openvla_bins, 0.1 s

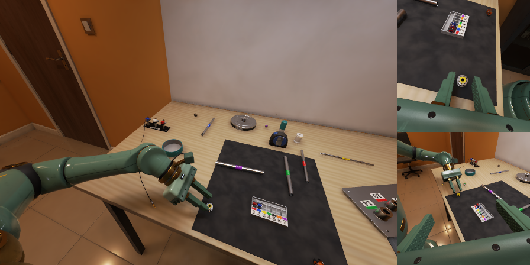R 285 176 192, -67 -10 73, 63 -60 49, 110. L 20 205 463, 75 64 16, -31 56 -77, 31. Base. Camera 471, 0 -81 -59

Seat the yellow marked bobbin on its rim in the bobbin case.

128 128 128 128 128 128 255 130 132 130 128 127 127 71 128 128 128
